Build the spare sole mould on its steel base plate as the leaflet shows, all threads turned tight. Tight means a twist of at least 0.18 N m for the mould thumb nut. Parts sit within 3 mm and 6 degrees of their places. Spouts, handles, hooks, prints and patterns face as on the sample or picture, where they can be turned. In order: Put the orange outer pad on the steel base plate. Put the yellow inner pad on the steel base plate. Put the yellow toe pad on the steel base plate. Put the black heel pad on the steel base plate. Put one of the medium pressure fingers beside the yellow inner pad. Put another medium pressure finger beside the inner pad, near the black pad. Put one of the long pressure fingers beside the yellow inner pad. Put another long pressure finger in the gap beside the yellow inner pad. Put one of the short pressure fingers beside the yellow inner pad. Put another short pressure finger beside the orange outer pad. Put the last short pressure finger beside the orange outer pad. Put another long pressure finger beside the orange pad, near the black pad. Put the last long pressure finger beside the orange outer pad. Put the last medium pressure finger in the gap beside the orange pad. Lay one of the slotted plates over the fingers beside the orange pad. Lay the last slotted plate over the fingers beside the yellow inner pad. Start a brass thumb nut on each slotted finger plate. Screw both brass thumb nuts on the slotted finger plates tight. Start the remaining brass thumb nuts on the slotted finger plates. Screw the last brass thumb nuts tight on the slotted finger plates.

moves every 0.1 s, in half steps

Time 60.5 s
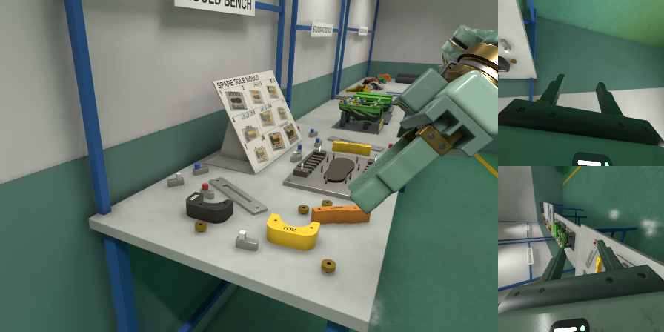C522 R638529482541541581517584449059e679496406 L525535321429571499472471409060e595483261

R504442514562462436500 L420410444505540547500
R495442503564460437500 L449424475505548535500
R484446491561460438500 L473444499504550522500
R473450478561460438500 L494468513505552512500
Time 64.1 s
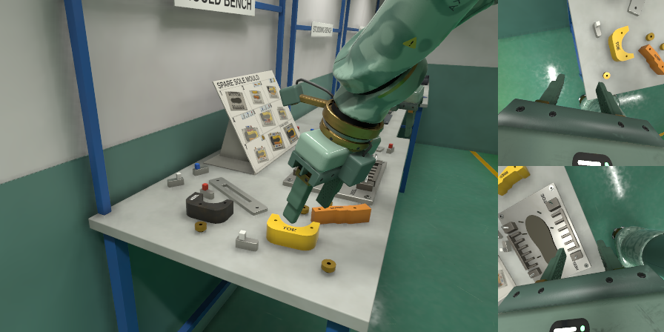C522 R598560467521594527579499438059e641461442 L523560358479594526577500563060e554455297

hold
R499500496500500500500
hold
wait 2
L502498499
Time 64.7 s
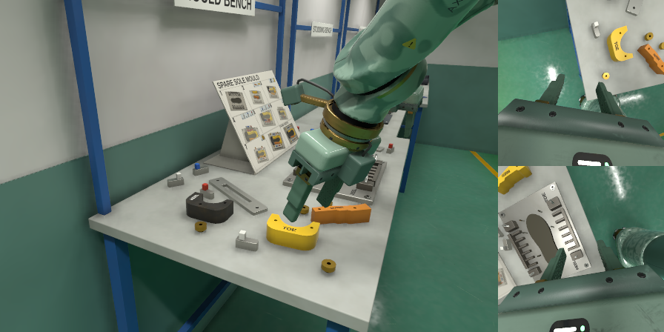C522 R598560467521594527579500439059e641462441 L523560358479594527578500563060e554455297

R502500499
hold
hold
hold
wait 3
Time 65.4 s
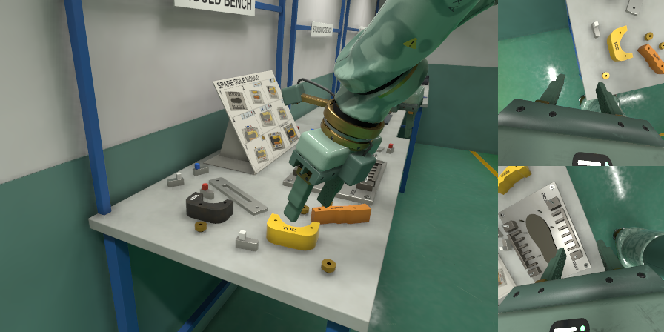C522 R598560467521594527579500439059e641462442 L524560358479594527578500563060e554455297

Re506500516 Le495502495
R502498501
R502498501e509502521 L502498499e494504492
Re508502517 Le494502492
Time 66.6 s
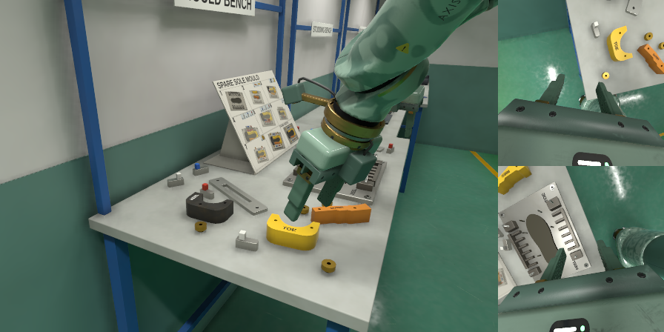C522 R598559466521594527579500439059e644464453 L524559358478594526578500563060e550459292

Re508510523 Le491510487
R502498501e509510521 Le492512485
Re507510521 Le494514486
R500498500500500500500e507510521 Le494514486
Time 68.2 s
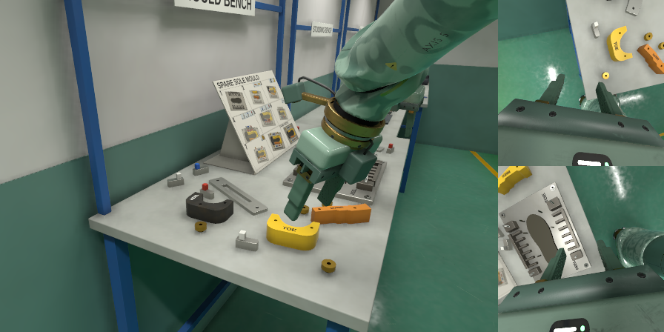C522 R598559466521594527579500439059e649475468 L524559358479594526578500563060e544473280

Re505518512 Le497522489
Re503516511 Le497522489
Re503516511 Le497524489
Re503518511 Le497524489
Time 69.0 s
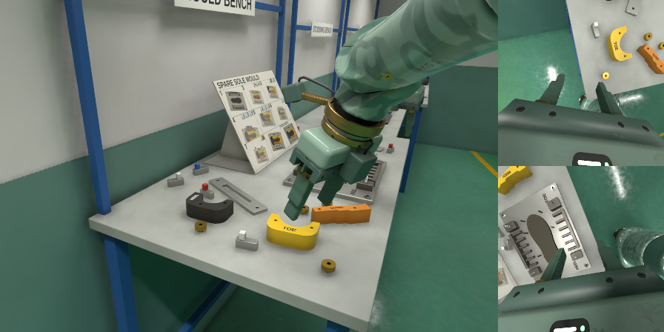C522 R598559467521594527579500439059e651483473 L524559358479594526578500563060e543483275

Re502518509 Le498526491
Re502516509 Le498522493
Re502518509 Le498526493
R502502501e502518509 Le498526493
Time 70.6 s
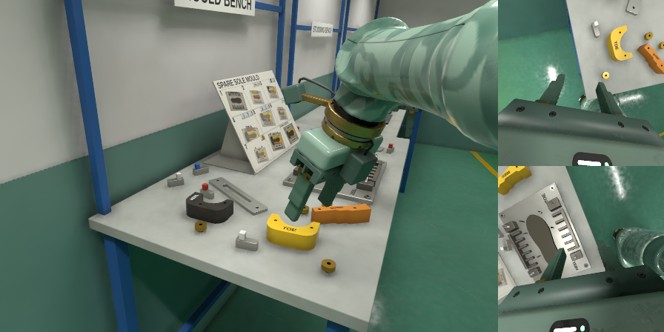C522 R598559466521594527579500439059e653496479 L524559358479594526578500563060e541503271

Re499508504 Le498510499
hold
Re499506502 Le498508499
hold
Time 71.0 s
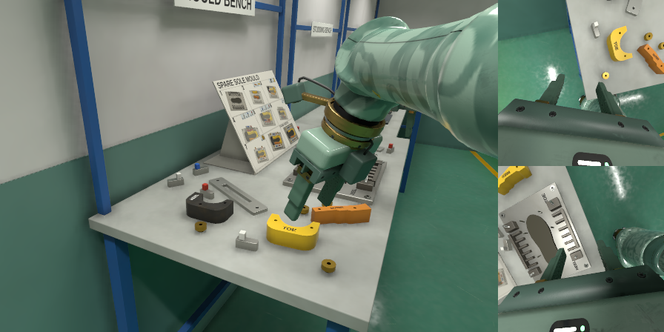C522 R598560466521594527579500439059e653498479 L524559358479594526578500563060e540505271

R502502501e498504501 Le498506499
Re501504498
hold
hold
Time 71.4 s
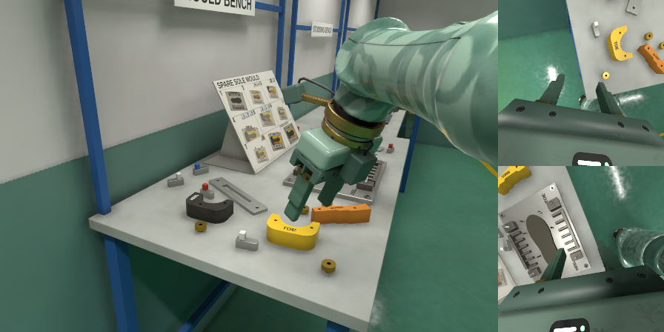C522 R598560467521594527579500439059e653498479 L524559358479594526578500563060e540506271

hold
hold
hold
B501499500
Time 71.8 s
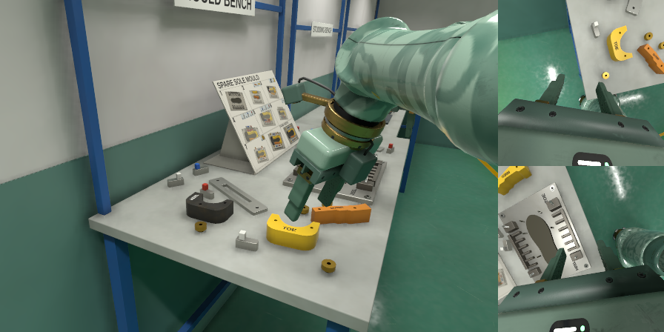C522 R598560467521594527579500439059e653498479 L524559358479594526578500563060e540506271

B502496501
B505492501
B507488502
B510483503
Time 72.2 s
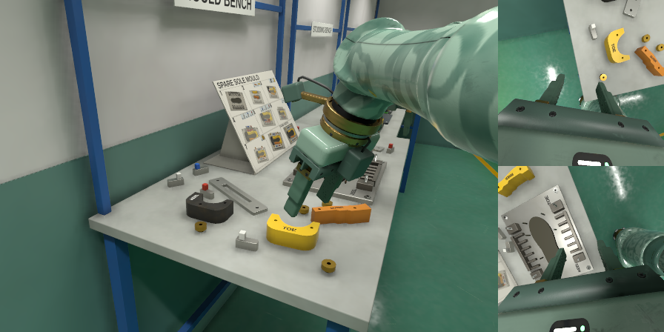C522 R598560471521594527579500439059e653498482 L524560361479594526577500563060e541506274

R500500500 B513479504
L502500501 B515476504
B517472504
B519469505
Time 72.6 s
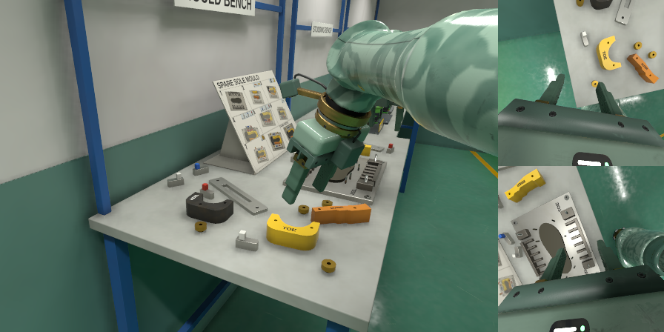C522 R597560480521594527580500440059e651498494 L524560371478594526577500564060e542506284

B521466506
B522463506
B523461507
B525459507
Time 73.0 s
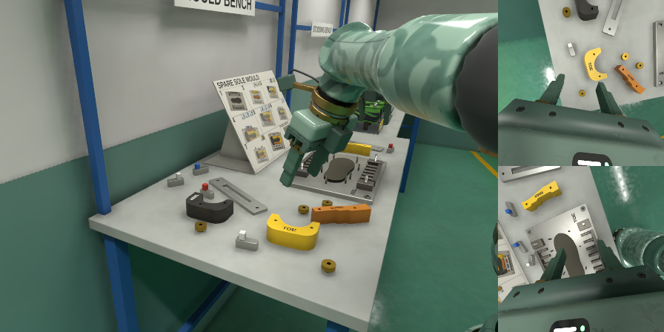C522 R595560499520594527581500441059e649498511 L524560388478594526575500566060e544506300

B526458507
B526457507
B527456507
B527456507
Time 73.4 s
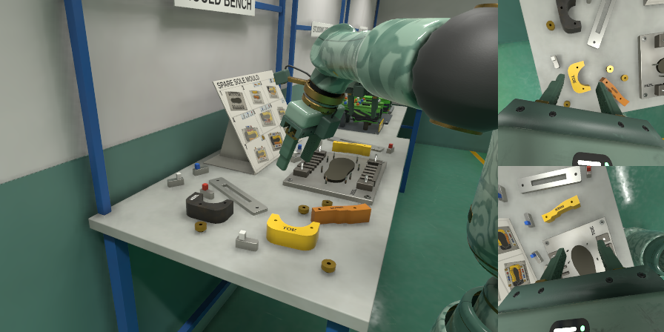C522 R592560519520594528582500443059e646498532 L524560406477594525574500567060e545506318

B527456507
B526457508
B525458507
B524459507
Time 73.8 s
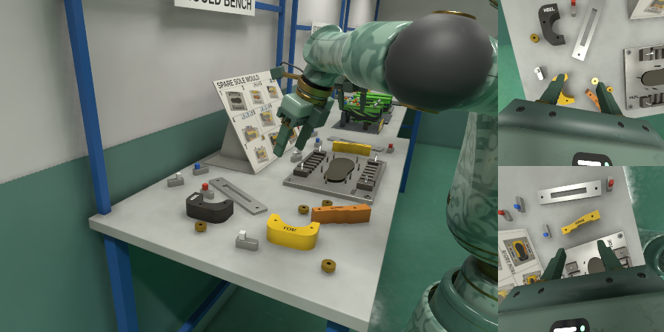C522 R589560538519594528583500445059e643498553 L523560424477594525573500569060e546506337

B523462506
B522465506
B520467506
B518470505
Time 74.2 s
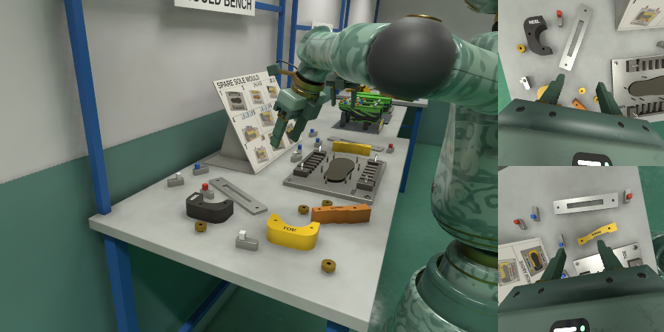C522 R586560554519594528584500446059e640498570 L522560439477594524571500570060e547506352

B516474504
B514477504
B511481503
B509485502
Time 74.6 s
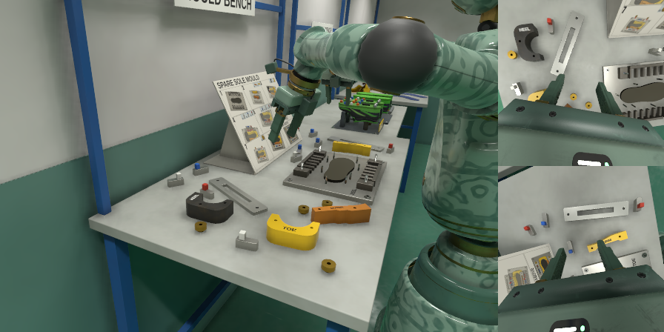C522 R585560564518594529585500447059e638498581 L522560448476594524571500571060e547506363

B506490502
B504494501
hold
hold
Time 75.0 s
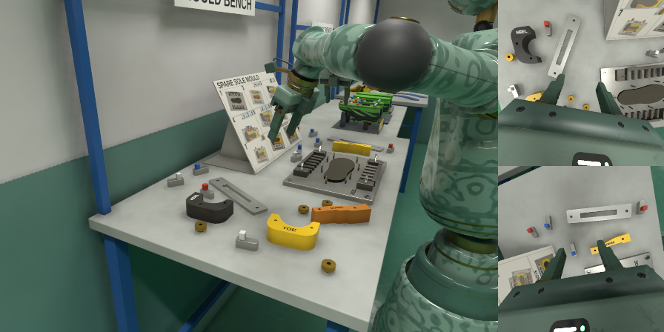C522 R584560567518594529585500447059e637498585 L522560451476594524571500571060e547506366

hold
L505498495498496499486
L512500487497488497500
L529500471494472492500
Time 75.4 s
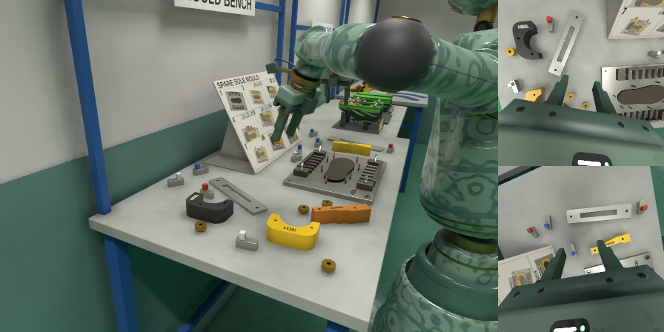C522 R584560567518594529585500447059e637498585 L523560449476595521566500575046e548506366

L547502453491454487500
L561506440488438482500
L572516431490428476500
L575538428491426473500
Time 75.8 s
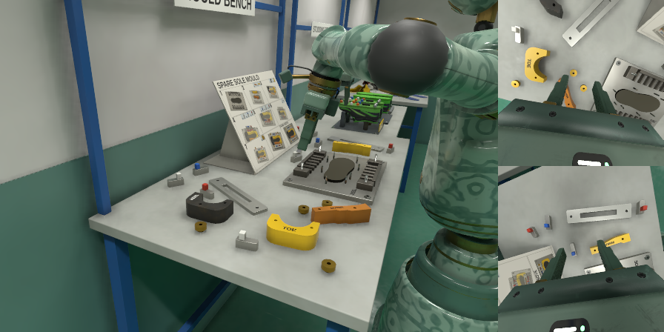C522 R584560567518594529585500447059e637498585 L534561438482598507533500594046e550506362

L574560429493428473500
L569580439496434476500
L558586450500444479500
L538582467500464485500
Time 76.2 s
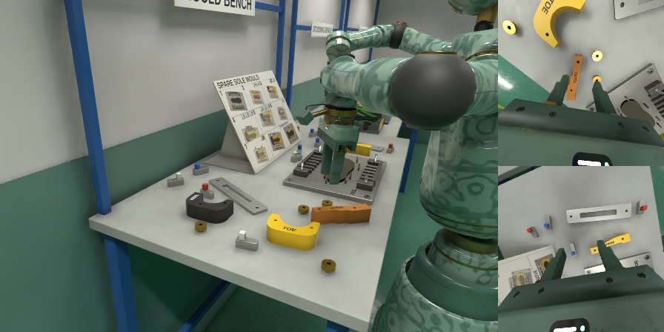C522 R584560566518594529585500447059e637498585 L549579424499600499483501599046e556515354

L521570483500482494500
L507546496501494498500e501510498
L502524499e499502502
L500508500e498494501
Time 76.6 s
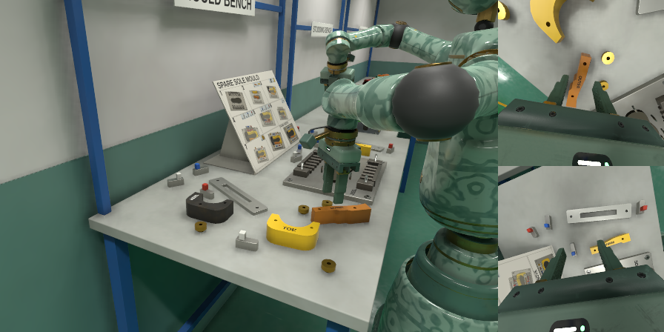C522 R584560567518594529585500447059e637498585 L551587423501600499478501598046e557518353

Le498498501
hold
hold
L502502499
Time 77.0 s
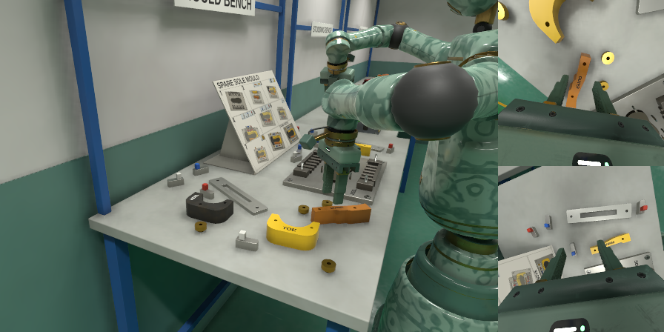C522 R584560567518594529585500447059e637499585 L551587423501600499478501598046e556518353

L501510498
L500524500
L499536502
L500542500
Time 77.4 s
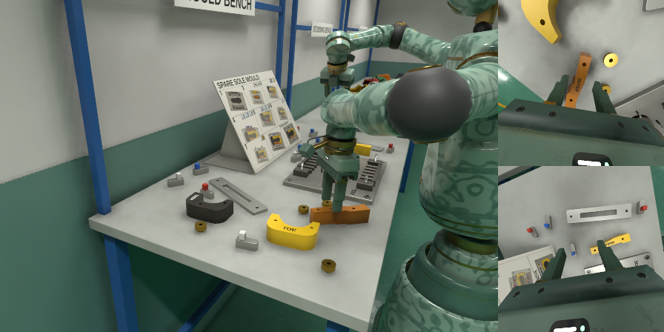C522 R584560567518594529585500447059e637499585 L551592423501600499478501598046e556519354

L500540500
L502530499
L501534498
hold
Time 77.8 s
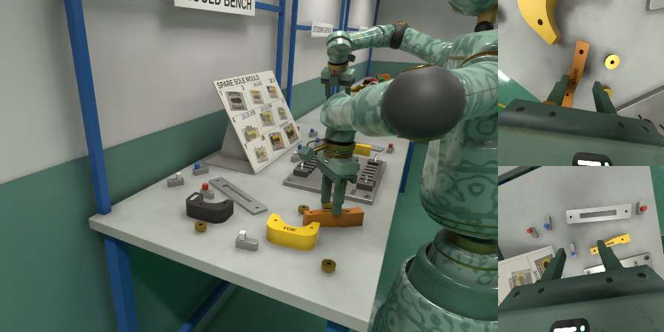C522 R585560567518594529585500447059e637499585 L551594423501600497478503598047e554520355

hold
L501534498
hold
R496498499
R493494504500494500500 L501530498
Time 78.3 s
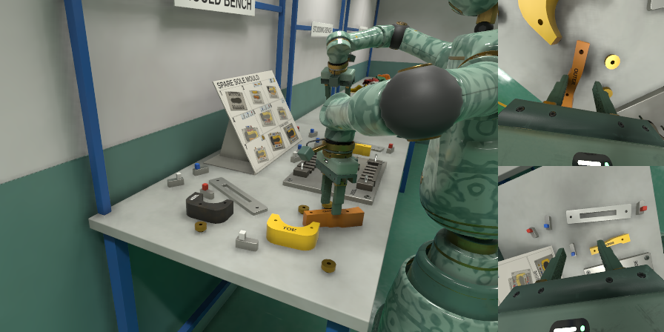C522 R585560567518594529585500447059e637499585 L551594423501600496478504598047e554520356

R485490515501484498500 L501522498
R469480535502460499500 L501506498
R454470553504438499500 L501486498
R445462570504420499500 L501466498
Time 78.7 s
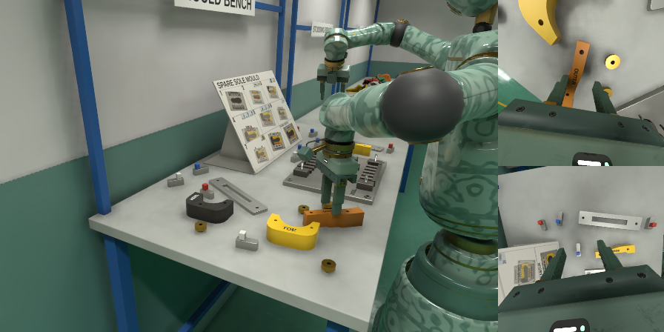C522 R580557572513594532594499465059e638496585 L551594423501600497478503598046e555520354

R441462577506412502500 L502452499
R438470580506410502500 L502464499
R436482578506410502500 L500480500
R435492575505408504500
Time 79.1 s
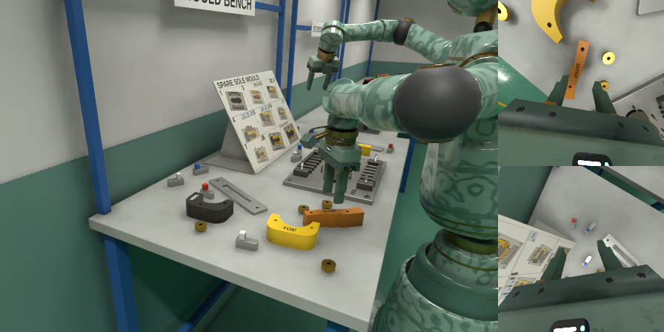C522 R566550589488593535594499534059e643495586 L551586423501600499478501598046e557518352

R438496574505410504500
R443498569505416505500
R450500561505424505500
R466500540503448505500
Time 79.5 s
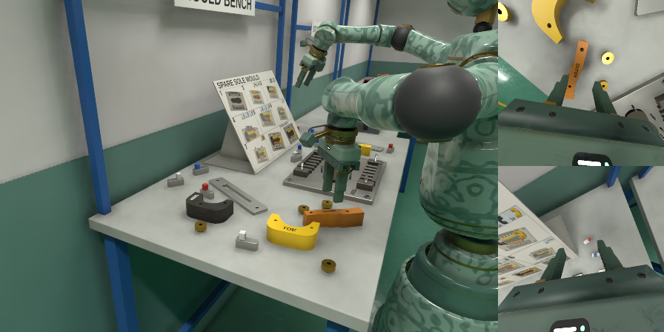C522 R555550602469592525563500578059e644501588 L551586423501600500478501598046e557518352

R481500522501472504500e494504500
R492500508501488502500
hold
hold
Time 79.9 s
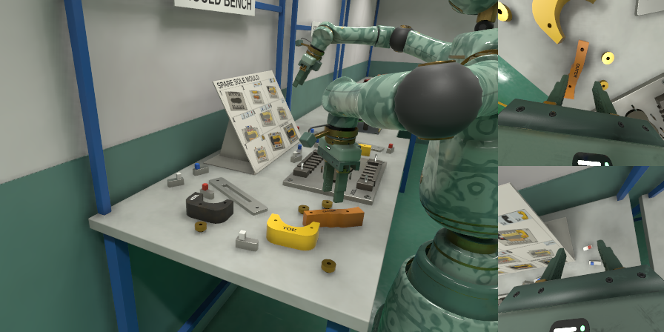C522 R551550606463591520546500589059e643501588 L551586423501600499478501598046e557518352

hold
hold
hold
L498492506500496500500
L492482514500492500500
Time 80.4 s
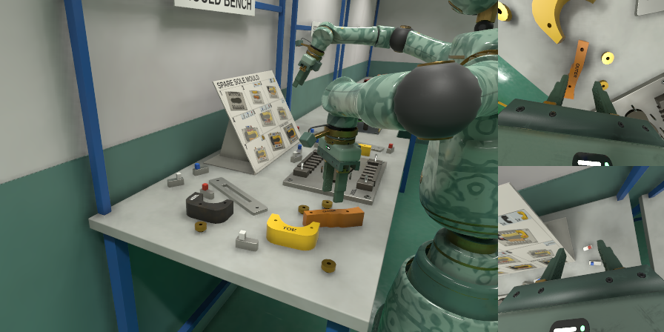C522 R551550606463591520546500589059e643501588 L550586423501600499477501597046e557518353

L476458533500482500500
L462436554500470500500
L447418577500460500500
L440408589500452500500
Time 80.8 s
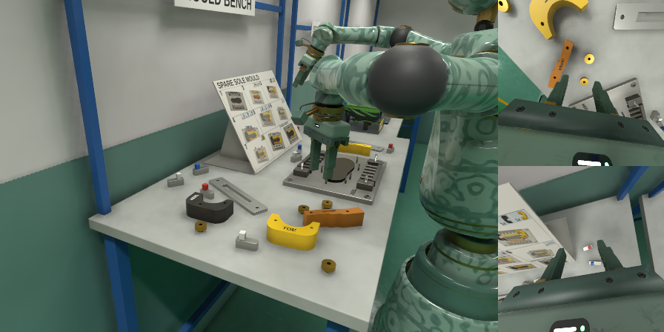C522 R551550606463591520546500589059e643501588 L543574434501600499459501591046e549512362

L434404596500448500500e452444595
L434408594500448500500
L434422594502448501500
L437442592502450501500
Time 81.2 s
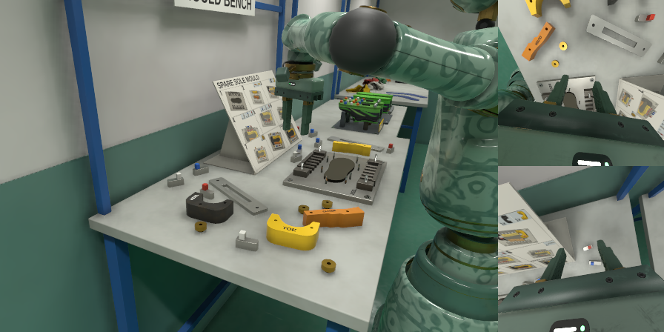C522 R551550606463591520547500589059e643501588 L529555453501600499428501570046e540501382

L441468583499454502500
L451486569499462502500
L469498543501476502500
L482500520501488502500
